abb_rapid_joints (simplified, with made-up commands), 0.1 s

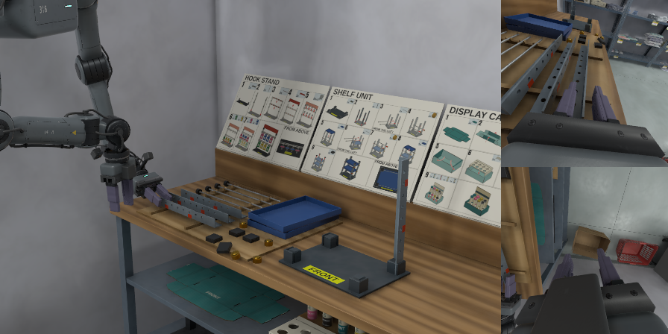R joints -5 8 -64 93 23 -83 59, 211 35 139, 4 -1 -100, -29 -96 0, 48. L joints -14 31 -45 37 24 60 -143, 220 351 41, 76 -55 -34, -58 -81 0, 32. Torso joints 772. Base. Camera 898 -1592 754, -19 94 -28, 98 19 -1
T_ROB_R: MoveAbsJ [-4.6,8.2,-64.2,93.5,22.7,-83.1,58.8], v10, fine, tool0;
T_ROB_R: g_MoveTo 47.9;
T_ROB_L: MoveAbsJ [-14.0,31.1,-45.4,36.7,24.5,60.4,-142.8], v10, fine, tool0;
T_ROB_L: g_MoveTo 31.9;
Set_torso [771.7];
Set_base [0.0,0.0,0.0];

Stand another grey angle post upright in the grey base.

T_ROB_L: g_MoveTo 0.0;
Set_base [0.2,0.2,0.0];
